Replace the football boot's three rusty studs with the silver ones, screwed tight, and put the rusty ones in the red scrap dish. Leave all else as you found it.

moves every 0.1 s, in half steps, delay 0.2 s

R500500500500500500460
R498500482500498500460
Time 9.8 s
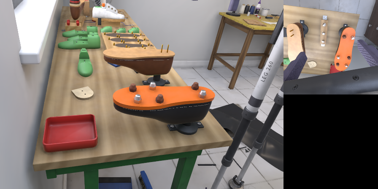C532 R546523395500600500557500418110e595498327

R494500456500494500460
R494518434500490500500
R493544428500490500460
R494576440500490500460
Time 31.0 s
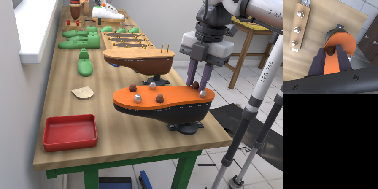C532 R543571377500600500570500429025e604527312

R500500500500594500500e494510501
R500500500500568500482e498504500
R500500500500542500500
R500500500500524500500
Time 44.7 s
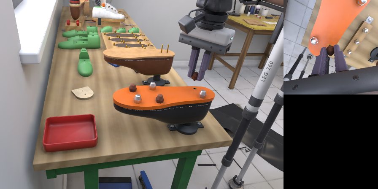C532 R539563376500600500417500556015e604517314

R396494461498476502500
R394498461498476502500
R394500461498478502500
R394502461498478502500
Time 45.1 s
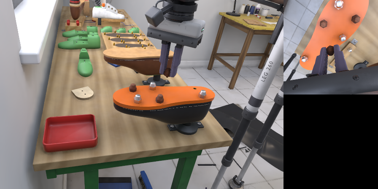C532 R519560368501600500409500542015e593515319

R396502461498478502500
R396502461498476502500
R394504461498476502500
R394510461498478502500
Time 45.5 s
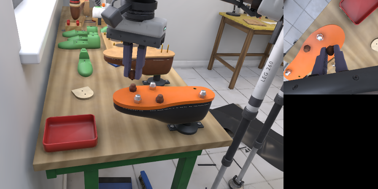C532 R498560361500600500404500528015e580516327

R396522461498478502500
R403536464498478502500
R415560468498476500500
R432576474498476500500
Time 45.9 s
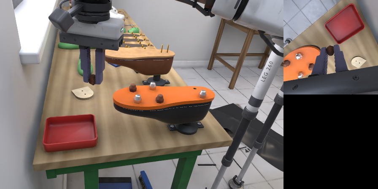C532 R478562353500600500401500512015e565518339

R456582484498476502500
R477572491498480502500
R491546495500486502500
R498520498
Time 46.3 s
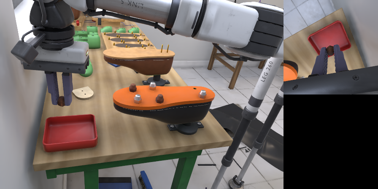C532 R464575348501600500400501496015e553527352

hold
hold
hold
R499522496
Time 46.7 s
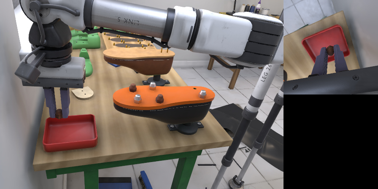C532 R463581348500600500401500489015e553530351

R501544492
R501564492
R501566496
R500556498
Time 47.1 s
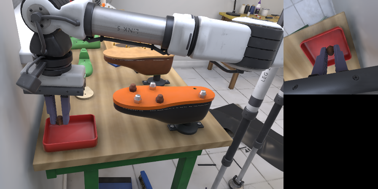C532 R463586347500600500401500490015e553532350

R500540500
R500524500
R500514500498500500510
R500506498498500500506
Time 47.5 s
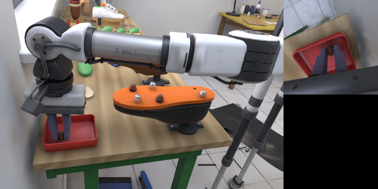C532 R463597346500600500401500490015e553537349

hold
hold
hold
hold
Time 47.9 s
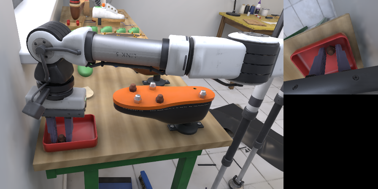C532 R463598346500600499401500490025e554538349

hold
hold
hold
hold
